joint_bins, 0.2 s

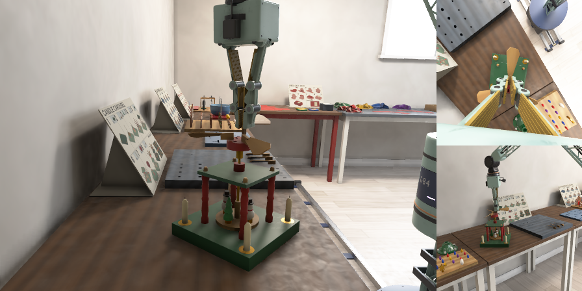R joints -21 40 83 0 60 153, 828 309 278, -4 -2 -100, -75 66 1, 7. Torso joints 149. Camera 917 1035 381, -4 -97 -22, -100 3 3

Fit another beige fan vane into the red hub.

128 128 129 128 127 128 0 128
